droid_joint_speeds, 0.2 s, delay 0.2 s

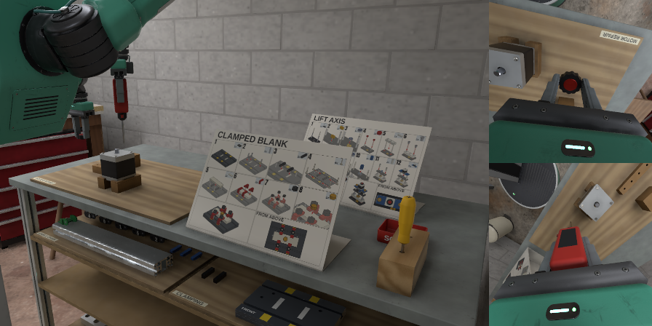R joints 124 14 -119 111 -63 62 -47, 471 4 343, -1 1 -100, 78 63 0, 42. L joints 89 51 -105 113 -97 76 -127, 526 242 194, 1 0 -100, 17 99 0, 39. Torso joints 807. Base. Camera -551 -855 490, 89 37 -28, 39 -92 0

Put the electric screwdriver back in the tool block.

[0.28, 0.52, -0.28, 0.47, -0.08, -0.04, 0.47, 0.74, -0.05, -0.51, 0.05, -0.14, 0.01, 0.03, 0.35, 0.82, 0.005, 0.000, 0.000, 0.00]
